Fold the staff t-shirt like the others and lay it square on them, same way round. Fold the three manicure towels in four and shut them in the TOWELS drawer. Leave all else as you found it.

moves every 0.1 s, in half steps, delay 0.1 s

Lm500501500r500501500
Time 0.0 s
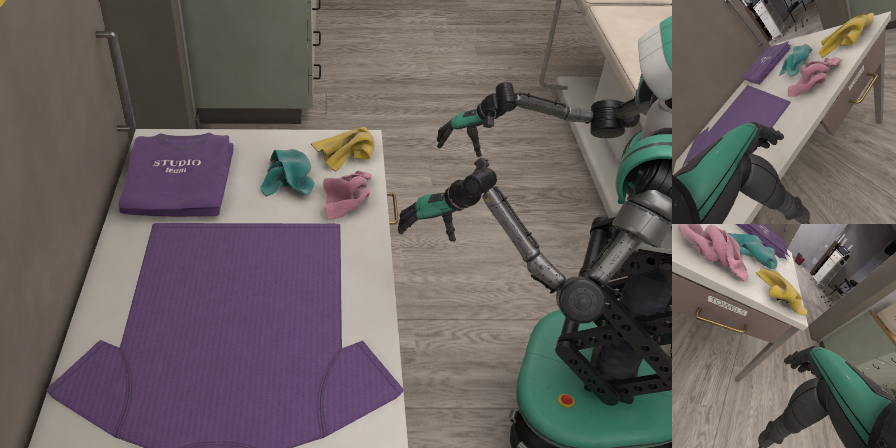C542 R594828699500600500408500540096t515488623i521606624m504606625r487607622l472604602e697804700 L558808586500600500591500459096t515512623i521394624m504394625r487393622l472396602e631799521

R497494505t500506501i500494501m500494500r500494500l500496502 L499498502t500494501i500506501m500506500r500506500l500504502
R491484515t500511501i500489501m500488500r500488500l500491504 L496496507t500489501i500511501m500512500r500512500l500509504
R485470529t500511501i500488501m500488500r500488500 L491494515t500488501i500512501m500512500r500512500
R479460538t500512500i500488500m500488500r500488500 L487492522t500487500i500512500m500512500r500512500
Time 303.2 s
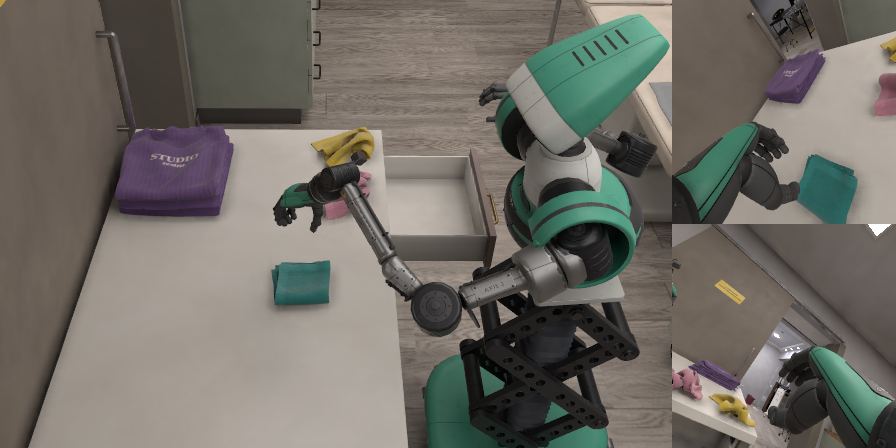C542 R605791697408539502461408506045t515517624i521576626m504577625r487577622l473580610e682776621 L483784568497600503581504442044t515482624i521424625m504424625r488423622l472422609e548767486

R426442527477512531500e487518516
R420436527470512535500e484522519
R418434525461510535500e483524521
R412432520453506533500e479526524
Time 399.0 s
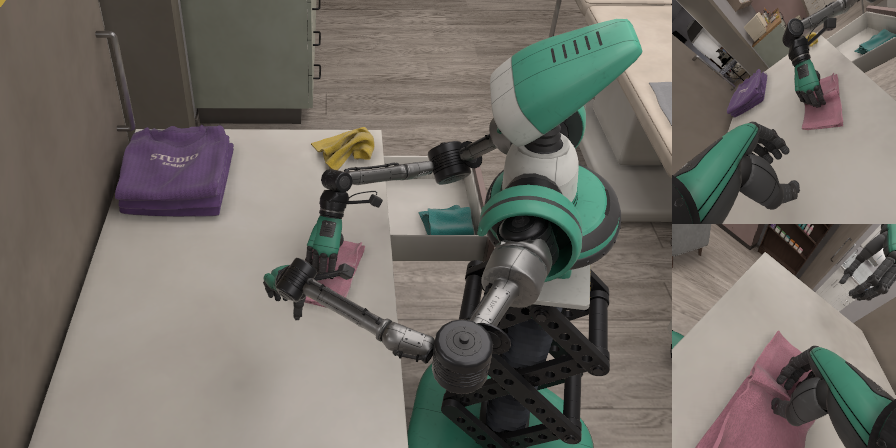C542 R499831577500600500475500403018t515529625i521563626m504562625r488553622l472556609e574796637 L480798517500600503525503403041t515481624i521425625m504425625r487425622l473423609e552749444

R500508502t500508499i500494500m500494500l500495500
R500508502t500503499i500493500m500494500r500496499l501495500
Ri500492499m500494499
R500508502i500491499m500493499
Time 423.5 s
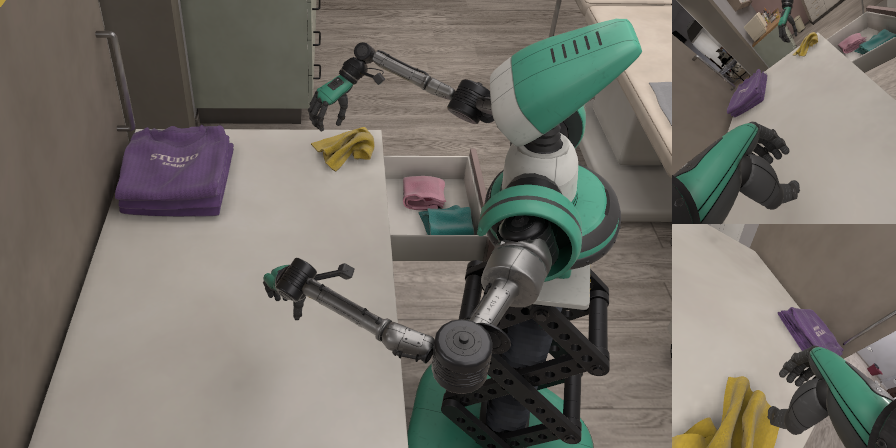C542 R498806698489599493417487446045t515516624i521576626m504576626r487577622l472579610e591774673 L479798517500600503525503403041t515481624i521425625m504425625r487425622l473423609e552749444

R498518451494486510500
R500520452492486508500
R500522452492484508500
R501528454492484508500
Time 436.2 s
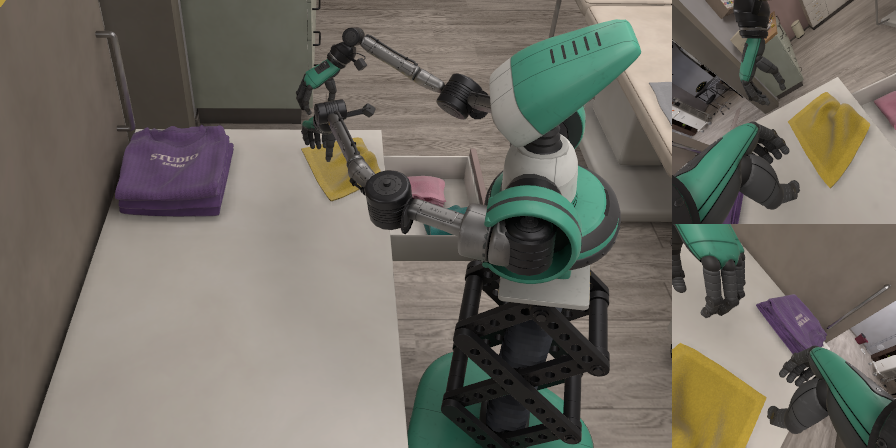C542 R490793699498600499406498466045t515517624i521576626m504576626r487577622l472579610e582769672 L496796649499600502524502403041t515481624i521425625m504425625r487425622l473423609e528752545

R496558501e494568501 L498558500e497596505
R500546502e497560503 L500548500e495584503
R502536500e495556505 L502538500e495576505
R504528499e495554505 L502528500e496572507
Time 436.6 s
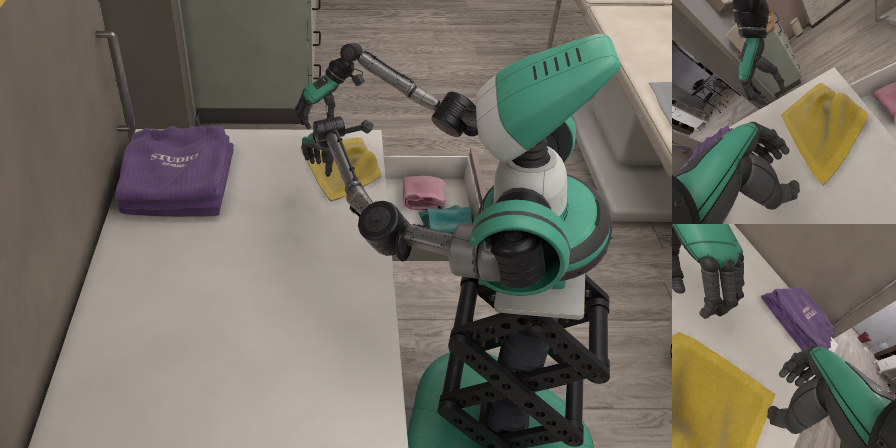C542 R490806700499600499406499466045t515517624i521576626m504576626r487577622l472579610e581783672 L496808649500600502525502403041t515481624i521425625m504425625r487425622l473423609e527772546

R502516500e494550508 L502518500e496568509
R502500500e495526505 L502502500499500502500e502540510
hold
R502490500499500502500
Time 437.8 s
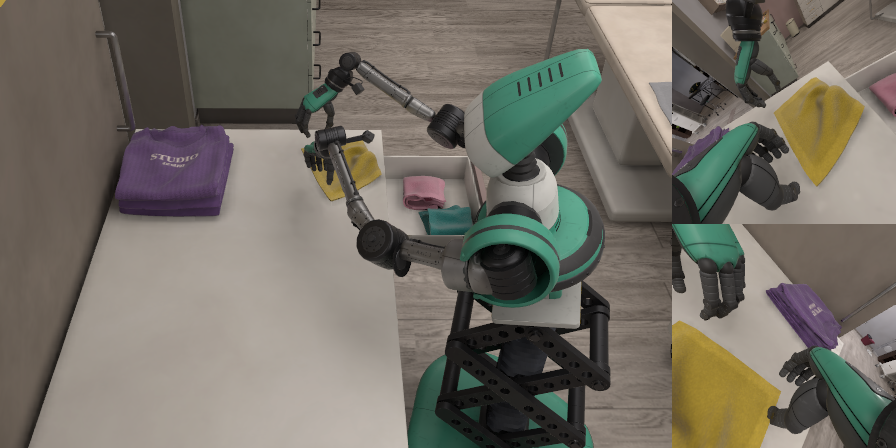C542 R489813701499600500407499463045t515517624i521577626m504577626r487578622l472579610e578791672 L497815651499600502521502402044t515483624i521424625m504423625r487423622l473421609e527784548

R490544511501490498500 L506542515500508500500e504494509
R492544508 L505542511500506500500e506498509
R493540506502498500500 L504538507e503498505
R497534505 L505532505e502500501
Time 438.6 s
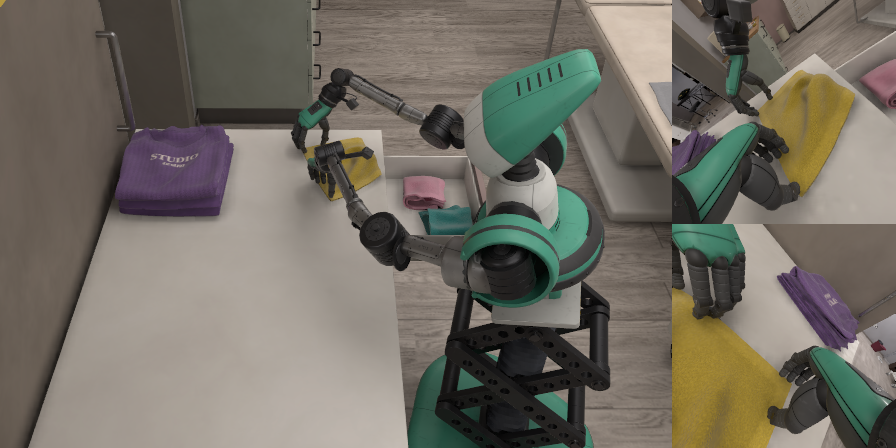C542 R486829704501600500410501457045t515517624i521577626m504577626r487578622l472579610e573790669 L499829655500600501515501401044t515483624i521424625m504423625r487423622l473421609e528783551

L500500500
hold
hold
R502500500 L500500500
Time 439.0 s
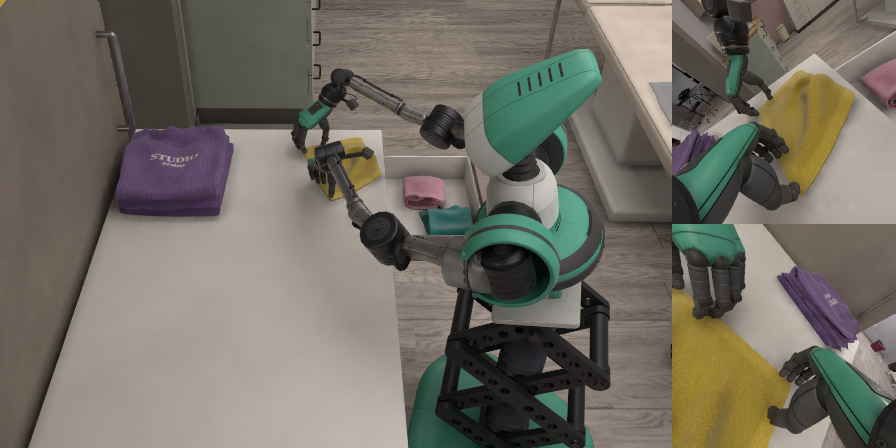C542 R486829704501600501410501457045t515517624i521577626m504577626r487578622l472579610e573790669 L498829655500600501515501401044t515483624i521424625m504423625r487423622l473421609e529783551

R504502501 L501504504
R504504501 L501506506
R502506501 L501506504
R500506500 L500506500
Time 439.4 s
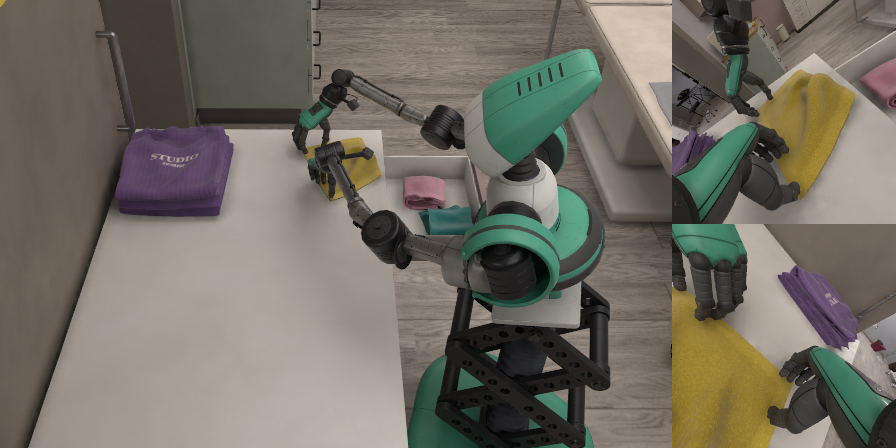C542 R487829704501600501410501457046t515517624i521577626m504577626r487578622l472579610e573790669 L499830656500600501515501401044t515483624i521424625m504423625r487423622l473421609e529782552

R500506500 L500506498
R500506500 L500506498
L500508500
R502506500t499500500m501501500 L500510500
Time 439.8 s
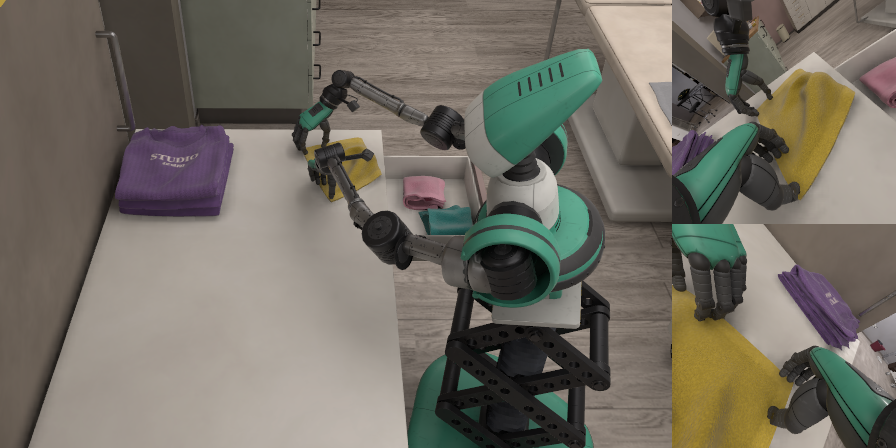C542 R487830704500600501410501457045t515517624i521577625m504577625r487578622l472579610e573791669 L499831656500600502515502401044t515483624i521423625m504423625r487423622l473421609e530783552

L500510500500500500500
R500506500
R500508500t500499500i501500500 L498508500
Lt500500501
hold
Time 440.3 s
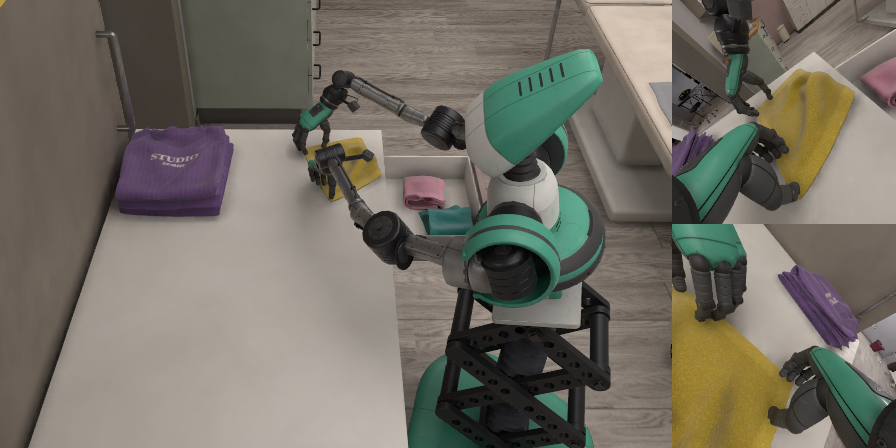C542 R487830704500600501410500457045t515517624i521577625m504577625r487578622l472579610e573791669 L499832656500600502515502401044t515483624i521424625m504424625r487423622l473421609e530783553

L500508498m500500501
Rm500501500
hold
Rt500504500i500496500m500496500r500496500l500497500 L498508500t500495500i500505500m500505500r500505500l500503500
R502508501t500505500i500495500r500495500 L499508502t500494500m500506500
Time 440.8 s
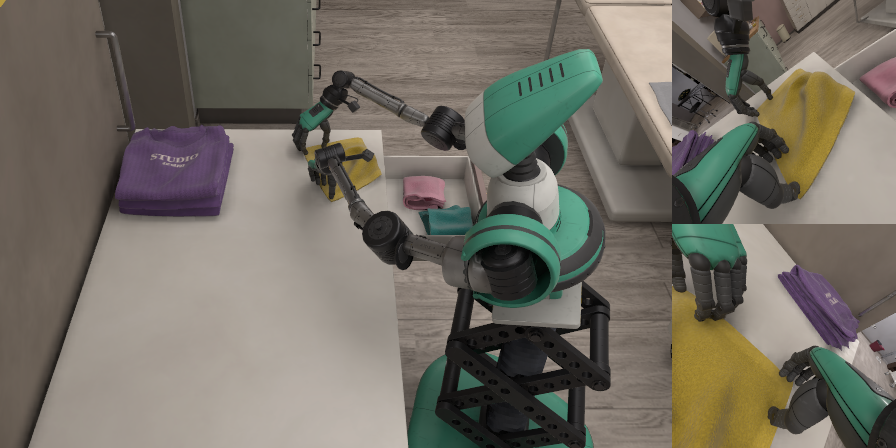C542 R487830704500600501409500457046t515516624i521577625m504577625r487578622l472579610e574791669 L499831656500600502515502401044t515482625i521424625m504424626r487423622l473421609e530783553

R505508503m500496500r500495500l500497500 L499508504i500505500r500505500l500503500
R505508505t500505500i500495500m500496500r500495500l500496500 L499508504t500494500i500505500m500506500r500505500l500504500
R505508505i500495500m500496500r500495500 L497508505t500494500i500505500m500506500r500505500
R505508505t500504500i500495500m500496501r500495500l500496500 L497508505t500494500i500506500m500506500r500505500l500504500
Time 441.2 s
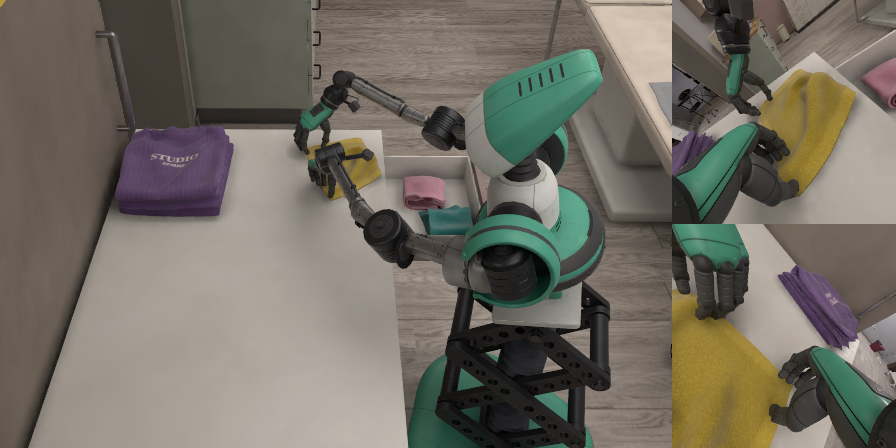C542 R487830704500600500410500457038t515520624i521573625m504573625r487572622l472576610e574791669 L499831657500600502515502401035t515479625i521429626m504429626r487429622l473425609e531783554

R505508505t500505500i499494500m500496501r500495500l500496500 Lt500493499i500506500m500507499r500505500l500504500
R505508505t501505500i499494500m500495500r500495500l500496500 L499508504t500493499i500506500m500507499r500505500l500504500
R505510505t501505500i499494500m499494500r500495500l500495500 L497506505t501493499i500506499m500507499r500505500l500505500
R508508506t500505500i500493500m499495500r500495500l500495500 L497506505i500507500r500505500l500505500
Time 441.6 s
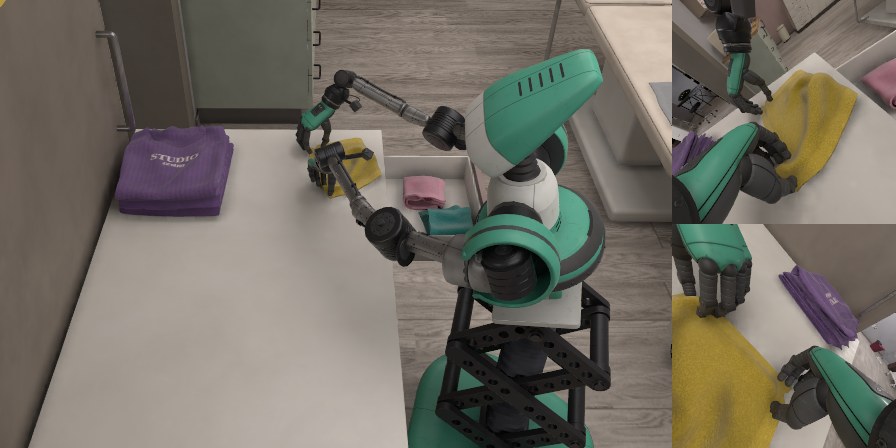C542 R488830705500600500410500457028t515525625i521568626m505568626r487566622l472570610e575792670 L498831658500600502515502401023t514473625i521435626m504434626r487436622l473430609e531782555

Rt500505500i500493500m500495500r500495500l500494500 L499508504t500496500i500506500m500506500r500505500l500505500
R505510505t500505500i500492499m500494500r500495500l500494500 L499506502t500497500i500506500m500506500r500505500l500506500
R505510505t500505500i500491499m500495500r500495500l500494500 L499506502t500496500i500507499m500506499r500505500l500506500
R508508506t500506500i500492499m500495500r500495500l500494500 L497508505t500495500i500508499m500502499r500505500l500506500
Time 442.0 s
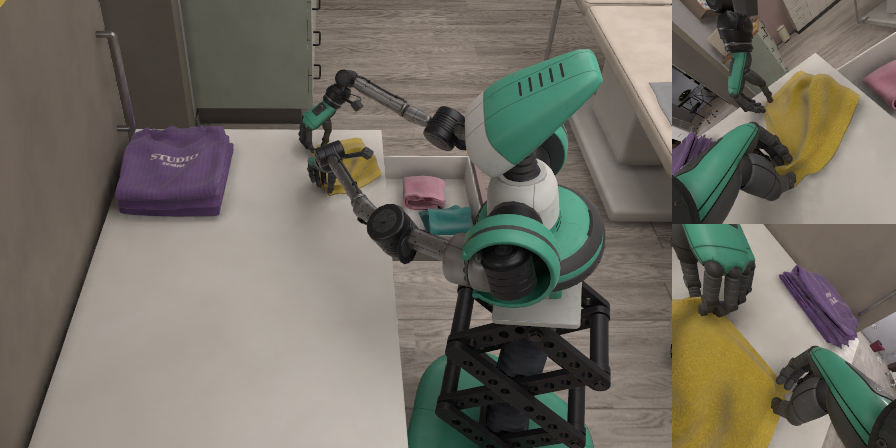C542 R489830705500600500410500457017t515530625i521562626m504561625r487559622l472563610e575792670 L498831659500600502515502401013t515468624i521441626m504438626r487442622l473437610e532781556

Rt500506500i500492499m500495500r500495500l500494500 Li500507499r500505500l500506500
R505508505t500506500i499498499m500495500r500495500l501494500 L499508502t500495500i500507499r500506500l500506500
R505508505t500507499m500495500r500495500l501494500 L499508502t500493499i500503499r501506500l500506500
R506510507t500508499m500494499r500494500l500494499 L497506505t500493498i499505498m500502499r501502500
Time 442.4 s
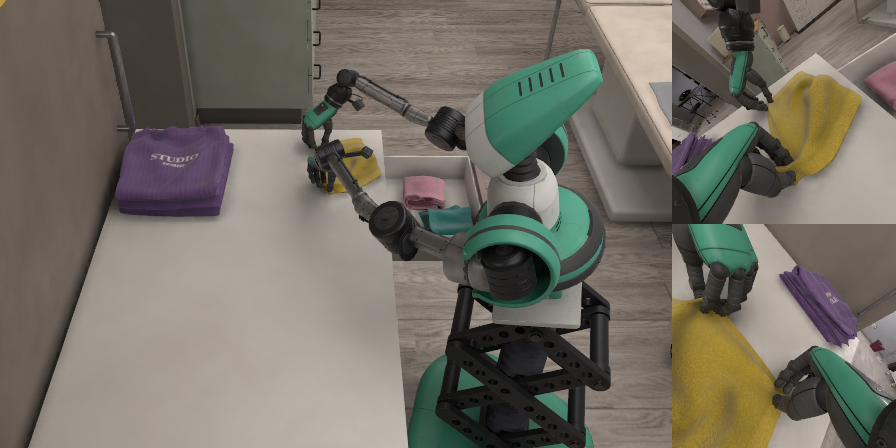C542 R490830706500600501410500457007t515535625i522558626m504555626r487553622l472556610e576792670 L498831659500600502515502401008t515466625i521446626m504440626r487448622l472445610e534780558

R505508505t500508499m500493499l500495499 Lt502477491i498514494m500507497r500501500l500503499
Rt500502499m500493499 Lt504464482i498522490m501511495
R503510503t501515495i500491497m501494497r500500499l501500500 L498508500t506459477i498526488m501513495
Rt503531486i499482493m501490494
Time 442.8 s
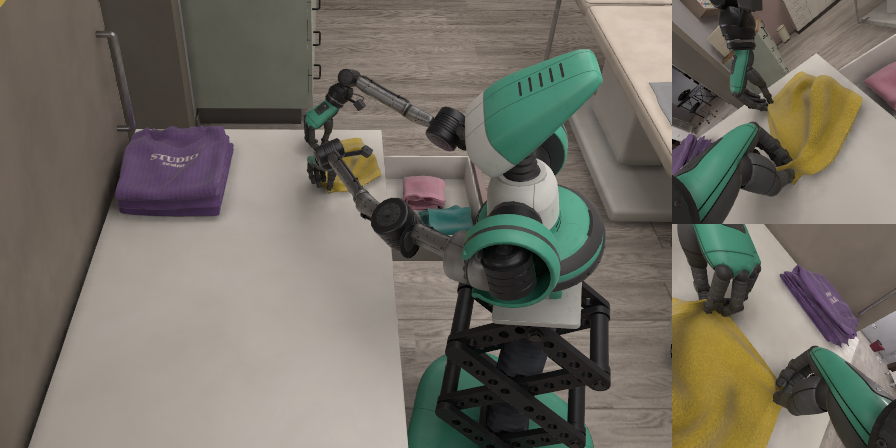C542 R491830706500600501410500457003t515538625i521559626m503553627r487547622l472549609e577793671 L498831660500600502515502401004t515462624i520447626m504441625r487451622l472449609e535779559

Rt506543476i499476489m501487492
Rt505541476r500500501 Li497526487m500511495r500501500l500501500
Ri499476489l499499500 Lt505460477
Rt506533479r500499500 Li497527487
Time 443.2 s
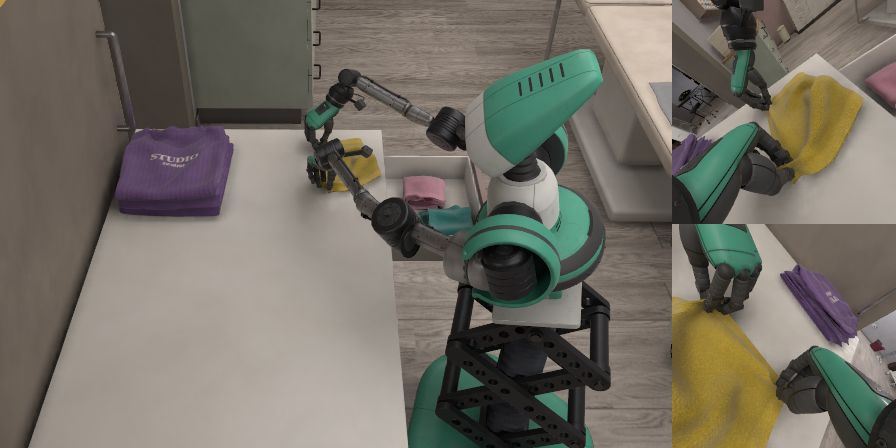C542 R491830706500600501410501457000t515548622i520559626m503544622r487548621l473550609e577793671 L498831660500600502515502401002t516462624i521447626m504443625r487452622l472450609e535779560

Rt506524484m501497499l500499500 Lm501511495
Rt506522485 Le491488496
Rt506519487 Lt506459477l500501500
Ri497481491
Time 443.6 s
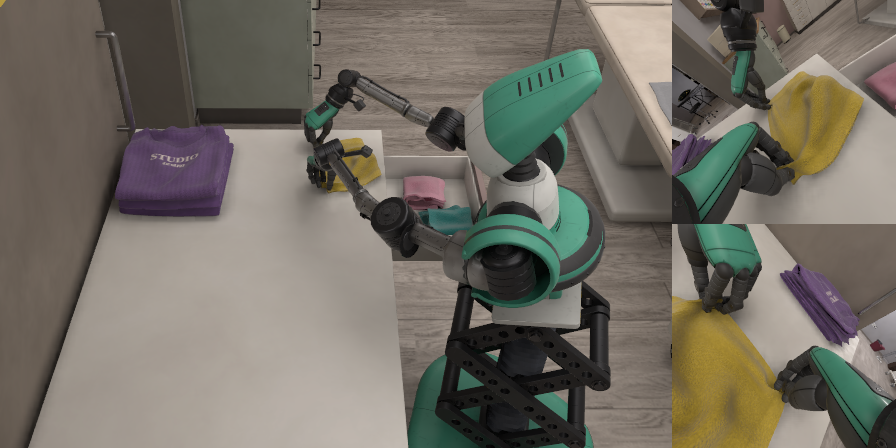C542 R491830706500600501410501457000t515560617i523553624m504542621r487547621l472549609e577793671 L498831660500600502514502401001t515462624i521448626m504444625r487453622l472450609e534778559

hold
R500504502t504514490i497485493m500501500r500503501l499502501
R499504502500500500500t502492502i499500499m499513504r500509501l497510502
R496504501t502469507i500514501m497532506r499526502l497524501
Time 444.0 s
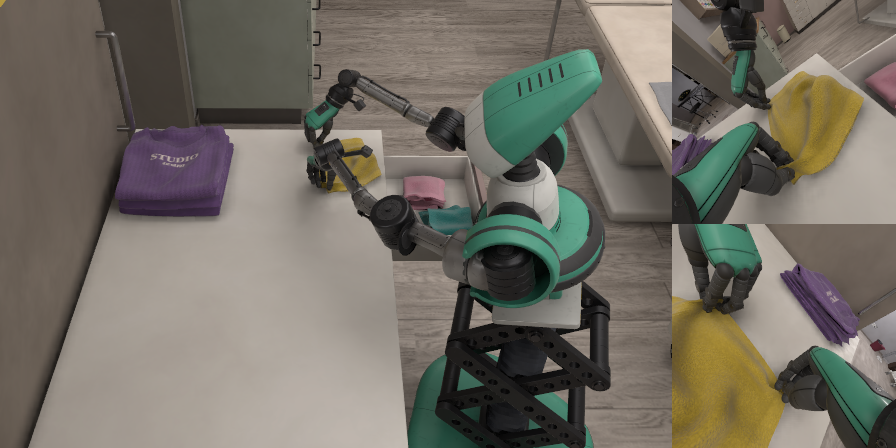C542 R491830706501600501410501457000t513560617i521553624m505541620r487549622l472550610e577793671 L498831660500600502515502401001t515462624i521448626m504444625r487453622l472451609e534777559

R496504499498500500500t501455508i500519501m498537507r500525501l501524500
R495504497i500522502m499535508r501517499l502518499
R493502498t500458510i500528502m498530509r501509498l501510499
R493504498500500500500t500479502i498524500m501513502r500505499l501506499
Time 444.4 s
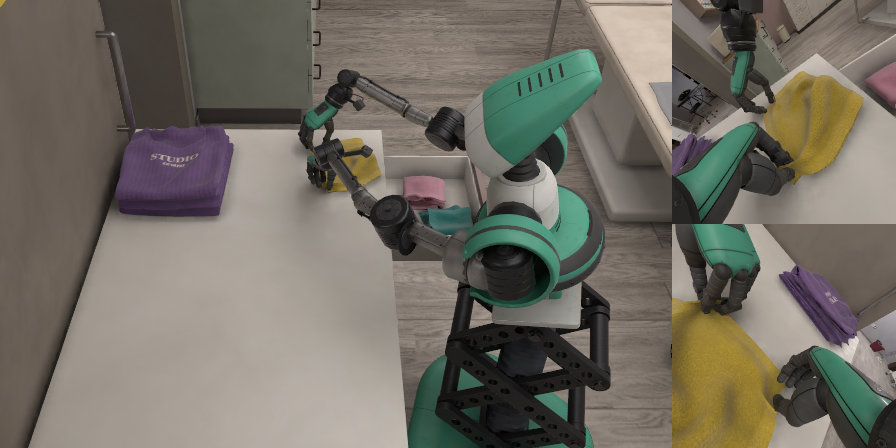C542 R490830706500600500410500457029t515526624i521569625m503572625r487574622l472576610e576793671 L498831660500600502515502401001t515462624i521448626m504444625r487453622l472451609e534777559

R493504498t500492500i498518499m501504500
R493504498499498502500t500498500i498511499
R493504498t500501500i499505500
R493502498i500501500
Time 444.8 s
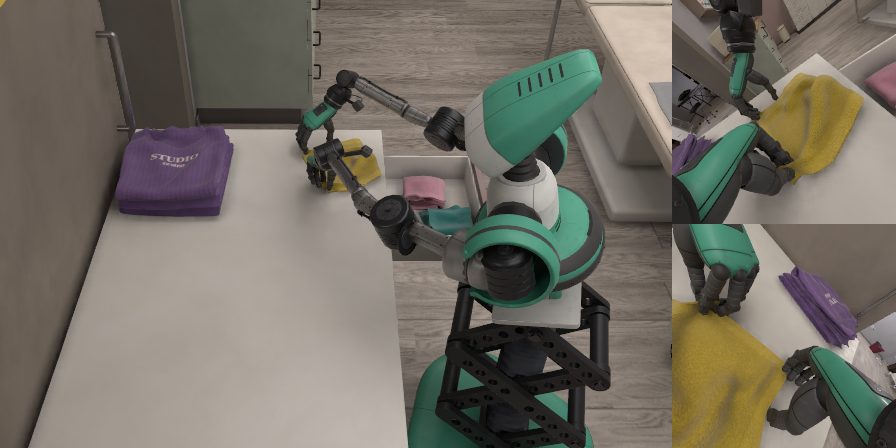C542 R489830705498600499410498456055t515514625i520588624m504579625r487578622l472581609e576792670 L498831660500600502515502401001t515462624i521448626m504444625r487453622l472451609e534777559

R493502498t500507500i501497501m500499500r500498500l500498500
R493502498t501514498i501491501m500497499
R495502497t502522496i501487501m500495499
R495504497498500500500i501487500m500494499r500498500l500498500
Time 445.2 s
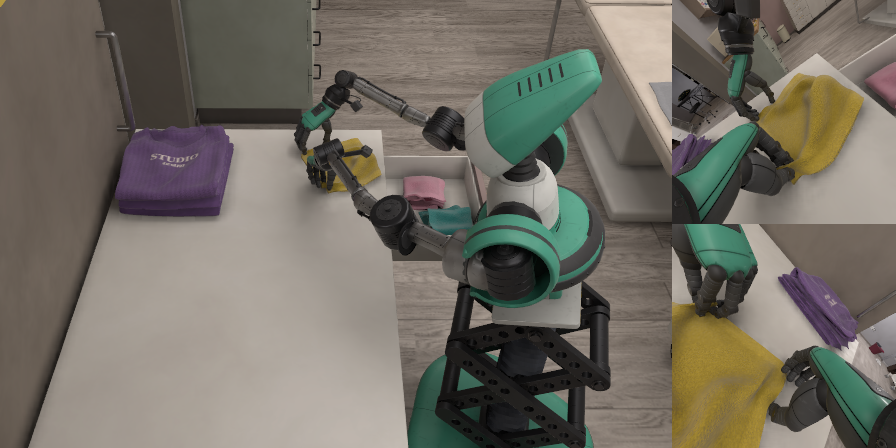C542 R488830705498600499410498456041t515524624i520584625m504577625r487577622l472579609e575792670 L498831660500600502515502401001t515462624i521448626m504444625r487453622l472451609e534777559

Rt500507499i500492500r500496500l500496500
R498504500500500500500t499499501m500496501r500494500l500494500
Rt499496502m500497501r500494500l500494500
Rt499496502i500498500r500495500l500495500
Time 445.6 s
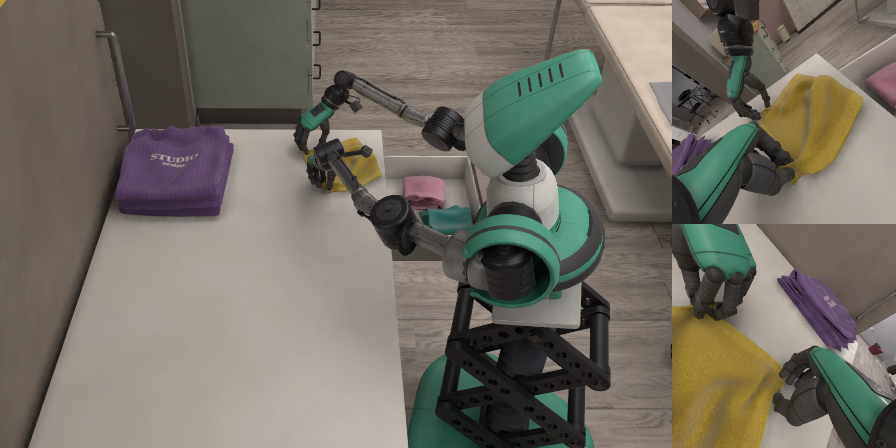C542 R487830704497600498410497456024t516534622i521575625m504571625r487572622l472574609e574792669 L498831660500600502515502401001t515462624i521448626m504444625r487453622l472451609e534777559

Rt500496501m500498500l500496500
Rm500498500r500497500
Rt500498500l500498500
R500506502
R500508502t500498501
hold
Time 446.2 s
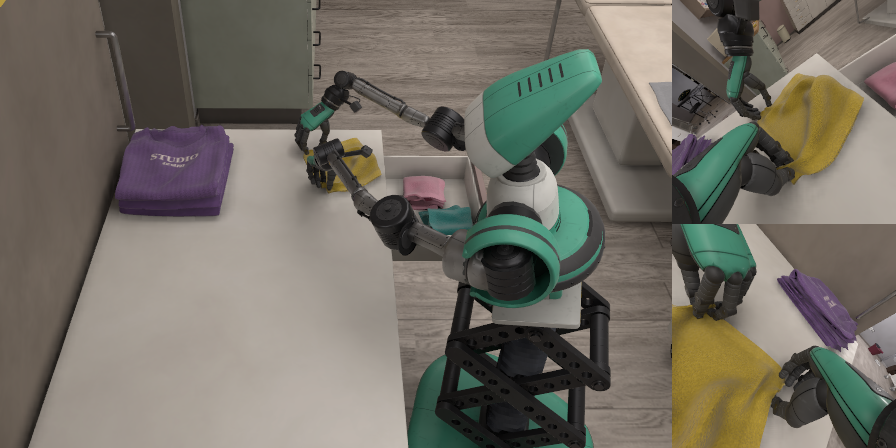C542 R487830704497600498410497456027t515529624i521574625m504568625r487566622l472569609e574792669 L498831660500600502515502401001t515462624i521448626m504444625r487453622l472451609e534777559

hold
R502508501
R502510501
Rr500499500l500499500
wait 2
R500500502
R500498502
R500494502
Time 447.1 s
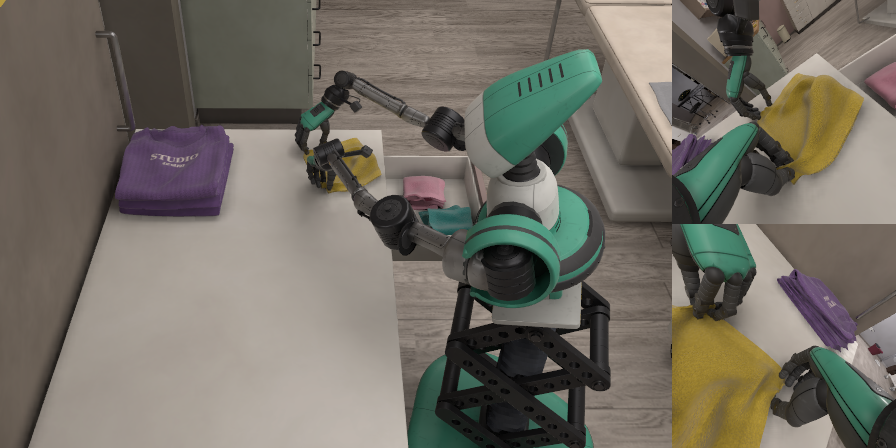C542 R487830704497600498410497456028t515528624i521574625m504568625r487565622l472568609e574792669 L498832660500600502515502401001t515462624i521448626m504444625r487453622l472451609e534777559

R502488500500502500500
R501486496500504500500
R500490492502506500500
R498496486501510498500t500495500i500497500m500503500r500506500l501506500
